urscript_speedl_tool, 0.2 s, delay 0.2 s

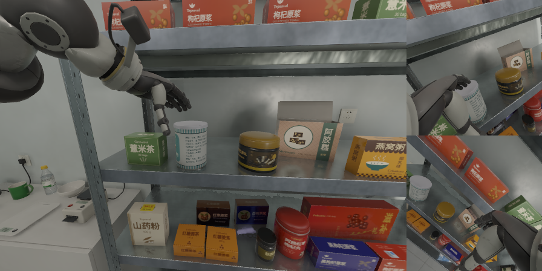R 292 -165 180, 0 100 0, 8 0 100, 81, tips 13 -10 103, 18 89 104, 3 90 105, -11 90 102, -24 88 86. L -49 38 289, 45 88 18, -19 29 -94, 81, tips 13 24 95, 18 -102 96, 4 -103 97, -10 -103 94, -24 -99 77. Camera 213, 0 25 97, 100 0 0

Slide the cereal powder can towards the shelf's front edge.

speedl(in_tool([0.000, 0.000, 0.000, 0.00, 0.00, 0.00]), a=5) # right
rq_move(0) # right
set_thumb([0.000, 0.000, 0.000]) # right
set_index([0.000, 0.000, 0.000]) # right
set_middle([0.000, 0.000, 0.000]) # right
set_ring([0.000, 0.000, 0.000]) # right
set_little([0.000, 0.000, 0.000]) # right
speedl(in_tool([0.001, 0.004, 0.000, 0.00, 0.00, 0.00]), a=5) # left
rq_move(0) # left
set_thumb([0.000, 0.000, 0.000]) # left
set_index([0.000, 0.000, 0.000]) # left
set_middle([0.000, 0.000, 0.000]) # left
set_ring([0.000, 0.000, 0.000]) # left
set_little([0.000, 0.000, 0.000]) # left
